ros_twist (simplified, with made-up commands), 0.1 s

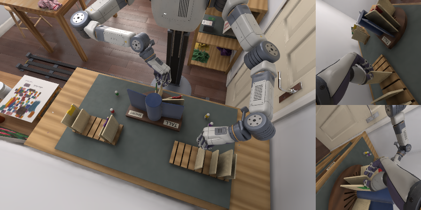R 469 18 1022, 41 8 -91, 4 99 11, 11, tips 15 34 124, 24 59 125, 7 59 125, -10 42 58, -22 41 52. L 725 274 1027, 37 -6 -93, 5 100 -5, 3, tips 15 -36 125, 24 -54 126, 7 -54 126, -10 -41 66, -21 -39 59. Base. Camera 910 128 1678, -43 -13 -89, -27 96 -1

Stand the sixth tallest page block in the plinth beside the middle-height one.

right_twist: {linear: {x: 0.000, y: 0.000, z: 0.000}, angular: {x: 0.00, y: 0.00, z: 0.00}}
right_gripper: {position: 0.012}
right_thumb: {thumb_x: 0.000, thumb_y: 0.000, thumb_z: 0.000}
right_index: {index_x: 0.000, index_y: 0.000, index_z: 0.000}
right_middle: {middle_x: 0.000, middle_y: 0.000, middle_z: 0.000}
right_ring: {ring_x: 0.001, ring_y: -0.014, ring_z: -0.005}
right_little: {little_x: 0.011, little_y: -0.011, little_z: 0.000}
left_twist: {linear: {x: 0.000, y: 0.000, z: 0.000}, angular: {x: 0.00, y: 0.00, z: 0.00}}
left_gripper: {position: 0.000}
left_thumb: {thumb_x: 0.009, thumb_y: -0.064, thumb_z: -0.029}
left_index: {index_x: -0.016, index_y: 0.031, index_z: -0.011}
left_middle: {middle_x: 0.000, middle_y: 0.025, middle_z: -0.008}
left_ring: {ring_x: 0.000, ring_y: 0.000, ring_z: -0.026}
left_little: {little_x: 0.003, little_y: 0.007, little_z: -0.022}
cmd_vel: {linear: {x: 0.000, y: 0.000}, angular: {z: 0.00}}
